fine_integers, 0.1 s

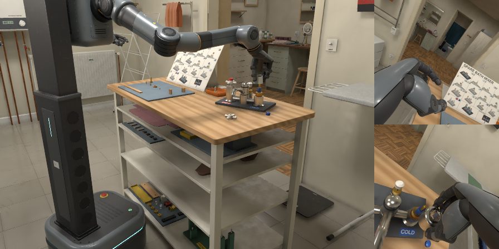R 503 -677 1007, -1 0 -100, 95 -32 -1, 35, tips 16 14 124, 25 68 125, 6 63 124, -13 40 59. L 588 358 1108, 19 -91 -38, -98 -21 0, 19, tips 17 -22 124, 26 -71 125, 6 -44 75, -13 -40 67. Base. Camera -808 -1313 1288, 73 60 -34, 63 -78 -1
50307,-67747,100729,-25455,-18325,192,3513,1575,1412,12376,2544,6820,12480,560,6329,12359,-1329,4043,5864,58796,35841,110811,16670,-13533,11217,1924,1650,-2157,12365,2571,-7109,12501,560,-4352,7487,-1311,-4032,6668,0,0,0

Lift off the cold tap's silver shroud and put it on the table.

46085,-69332,97941,-25420,-18316,190,2061,1728,2247,12302,2491,6181,12318,560,6325,12322,-1326,4137,5711,58733,35786,110882,16678,-13543,11220,1918,1665,-2080,12345,2601,-7161,12485,560,-4353,7498,-1325,-3984,6628,3,-4,0
